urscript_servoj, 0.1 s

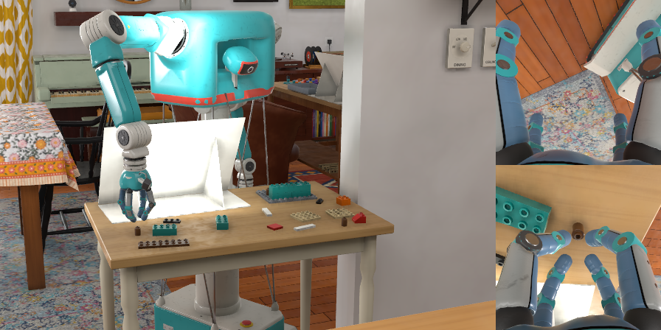R joints 58 93 -119 92 -74 27 -22, 250 -613 795, -1 0 -100, -94 -35 1, 25, tips 0 -19 123, 19 0 123, 0 19 123, -19 0 123. L joints -39 6 2 48 63 -14 97, -131 349 476, 7 -3 -100, 97 -22 8, 126, tips 0 73 123, 73 0 123, 0 -73 123, -73 0 123. Torso joints 513. Base. Camera 1540 -1798 1339, -60 77 -23, 79 61 0
servoj([1.0095, 1.6195, -2.0780, 1.6088, -1.2855, 0.4669, -0.3811]) # right
rq_move(205) # right
set_thumb([0.000, -0.019, 0.123]) # right
set_index([0.019, 0.000, 0.123]) # right
set_middle([0.000, 0.019, 0.123]) # right
set_ring([-0.019, 0.000, 0.123]) # right
servoj([-0.6744, 0.1102, 0.0404, 0.8327, 1.0919, -0.2446, 1.7007]) # left
rq_move(0) # left
set_thumb([0.000, 0.073, 0.123]) # left
set_index([0.073, 0.000, 0.123]) # left
set_middle([0.000, -0.073, 0.123]) # left
set_ring([-0.073, 0.000, 0.123]) # left
set_torso([0.513])
set_base([0.000, 0.000, 0.0000])

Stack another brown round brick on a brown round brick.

servoj([0.9673, 1.5632, -2.0758, 1.5622, -1.2772, 0.4228, -0.3755]) # right
rq_move(206) # right
set_thumb([0.000, -0.019, 0.124]) # right
set_middle([0.000, 0.019, 0.124]) # right
servoj([-0.6741, 0.1108, 0.0396, 0.8317, 1.0948, -0.2442, 1.6987]) # left
set_base([0.000, 0.000, 0.0003])
